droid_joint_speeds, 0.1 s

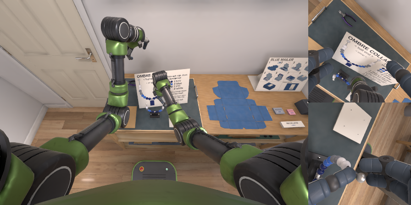R joints -21 27 70 1 -92 165, 536 -68 982, -47 -34 -81, -66 -48 58, 8, tips 0 -13 129, 12 8 129, -12 15 131. L joints -11 37 113 20 -97 141, 665 96 1328, 41 8 -91, 56 -81 18, 72, tips 0 45 145, 12 -43 147, -12 -44 146. Torso joints 780. Base. Camera 102 1 1769, 50 1 -87, 1 -100 0

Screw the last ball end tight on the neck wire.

[-0.21, -0.13, 0.20, 0.11, -0.15, -1.56, 0.91, 0.000, 0.000, 0.000, 0.000, 0.024, 0.010, 0.000, -0.015, -0.004, 0.00, 0.00, 0.00, 0.00, 0.00, 0.00, 0.43, 0.000, 0.000, 0.000, 0.000, 0.000, 0.000, 0.000, 0.000, 0.000, 0.000, 0.000, 0.000, 0.00]
